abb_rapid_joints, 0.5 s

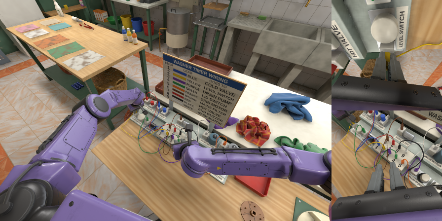R joints 84 23 73 122 7 79 63, 427 61 228, 59 36 -72, 51 -86 0, 18. L joints 83 24 37 39 97 51 -121, 655 418 66, 21 29 -93, -81 59 0, 12. Torso joints 827. Base. Camera 118 21 800, 62 21 -75, 32 -95 0
T_ROB_R: MoveAbsJ [83.7,22.9,72.7,121.8,7.0,79.2,63.2], vmax, fine, tool0;
T_ROB_R: g_MoveTo 17.7;
T_ROB_L: MoveAbsJ [82.7,24.4,37.2,39.1,97.1,50.7,-120.5], vmax, fine, tool0;
T_ROB_L: g_MoveTo 11.7;
Set_torso [827.2];
Set_base [0.0,0.0,0.0];

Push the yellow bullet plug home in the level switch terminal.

T_ROB_R: MoveAbsJ [83.5,22.2,73.2,120.1,8.3,78.4,62.5], vmax, fine, tool0;
T_ROB_L: MoveAbsJ [74.2,20.5,41.6,25.3,101.6,52.9,-130.0], vmax, fine, tool0;
T_ROB_L: g_MoveTo 0.0;
Set_torso [825.6];
Set_base [-0.1,0.0,0.0];
